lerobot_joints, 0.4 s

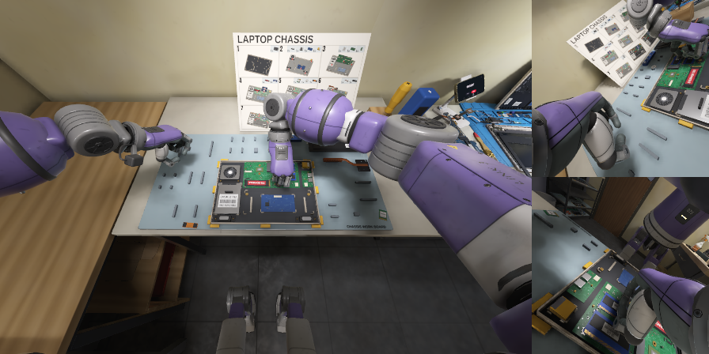R joints 93 13 -86 62 96 -102 -132, 443 -56 9, 0 1 -100, -100 -4 0, 0, tips 18 40 102, 20 51 103, 6 44 68, -10 40 60. L joints 92 74 -86 116 61 -39 22, 472 250 84, 0 0 -100, -87 50 0, 5, tips 18 -32 106, 18 -62 108, 7 -43 74, -10 -40 66. Torso joints 408. Base. Head 0 60. Camera 159 0 511, 50 0 -87, 0 -100 0
{"right_j1.pos": 92.6, "right_j2.pos": 13.3, "right_j3.pos": -86.0, "right_j4.pos": 62.5, "right_j5.pos": 96.5, "right_j6.pos": -101.9, "right_j7.pos": -131.7, "right_grip.pos": 0, "right_thumb_x.pos": 18.1, "right_thumb_y.pos": 39.9, "right_thumb_z.pos": 102.2, "right_index_x.pos": 20.3, "right_index_y.pos": 51.3, "right_index_z.pos": 103.0, "right_middle_x.pos": 6.3, "right_middle_y.pos": 43.9, "right_middle_z.pos": 68.0, "right_ring_x.pos": -9.9, "right_ring_y.pos": 40.0, "right_ring_z.pos": 60.0, "left_j1.pos": 92.1, "left_j2.pos": 74.4, "left_j3.pos": -86.0, "left_j4.pos": 116.2, "left_j5.pos": 60.8, "left_j6.pos": -39.0, "left_j7.pos": 21.5, "left_grip.pos": 5, "left_thumb_x.pos": 17.7, "left_thumb_y.pos": -32.3, "left_thumb_z.pos": 106.2, "left_index_x.pos": 18.3, "left_index_y.pos": -61.8, "left_index_z.pos": 107.7, "left_middle_x.pos": 6.6, "left_middle_y.pos": -43.2, "left_middle_z.pos": 74.1, "left_ring_x.pos": -9.7, "left_ring_y.pos": -40.1, "left_ring_z.pos": 65.8, "t1.pos": 408.0, "forward.pos": 0.0, "left.pos": 0.0, "turn_left.pos": 0.0, "pan.pos": 0.0, "tilt.pos": 60.0}

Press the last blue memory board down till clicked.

{"right_j1.pos": 92.3, "right_j2.pos": 13.4, "right_j3.pos": -86.0, "right_j4.pos": 62.2, "right_j5.pos": 96.1, "right_j6.pos": -101.6, "right_j7.pos": -132.1, "right_grip.pos": 0, "right_thumb_x.pos": 18.4, "right_thumb_y.pos": 41.5, "right_thumb_z.pos": 103.1, "right_index_x.pos": 20.3, "right_index_y.pos": 49.8, "right_index_z.pos": 104.4, "right_middle_x.pos": 6.3, "right_middle_y.pos": 43.9, "right_middle_z.pos": 65.6, "right_ring_x.pos": -9.9, "right_ring_y.pos": 41.5, "right_ring_z.pos": 56.9, "left_j1.pos": 92.3, "left_j2.pos": 74.2, "left_j3.pos": -85.9, "left_j4.pos": 116.1, "left_j5.pos": 61.0, "left_j6.pos": -39.1, "left_j7.pos": 21.4, "left_grip.pos": 5, "left_thumb_x.pos": 17.7, "left_thumb_y.pos": -32.1, "left_thumb_z.pos": 106.3, "left_index_x.pos": 18.3, "left_index_y.pos": -61.7, "left_index_z.pos": 107.7, "left_middle_x.pos": 6.6, "left_middle_y.pos": -43.3, "left_middle_z.pos": 74.3, "left_ring_x.pos": -9.7, "left_ring_y.pos": -39.4, "left_ring_z.pos": 65.2, "t1.pos": 407.4, "forward.pos": -0.1, "left.pos": 0.0, "turn_left.pos": 0.0, "pan.pos": -0.1, "tilt.pos": 60.0}
